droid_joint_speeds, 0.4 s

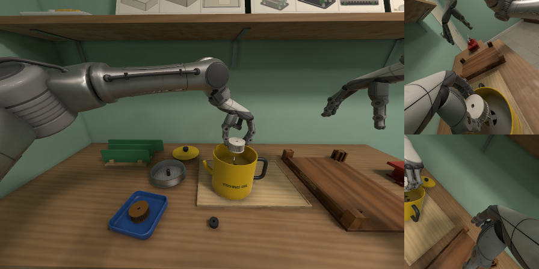R joints 0 96 54 112 102 -104 28, 409 -537 291, 0 0 -100, 100 0 0, 104, tips 9 -10 133, 25 112 135, 7 113 135, -11 113 131. L joints 116 26 -70 90 116 -57 1, 506 -235 204, 1 0 -100, 0 100 0, 48, tips 13 -17 134, 25 -82 136, 7 -81 135, -11 -46 60. Torso joints 557. Base. Head -14 24. Camera 144 -26 410, 89 -22 -41, -24 -97 0

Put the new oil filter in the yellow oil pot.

[0.00, 0.00, 0.00, 0.00, 0.00, 0.00, 0.00, 0.00, 0.000, 0.000, 0.000, 0.000, 0.000, 0.000, 0.000, 0.000, 0.000, 0.000, 0.000, 0.000, -0.06, 0.01, -0.04, 0.07, -0.07, 0.07, 0.02, 0.68, 0.000, 0.000, 0.000, 0.000, 0.000, 0.000, 0.000, 0.000, 0.000, 0.000, 0.000, 0.000, 0.000, 0.000, 0.000, 0.000, 0.00, 0.00]
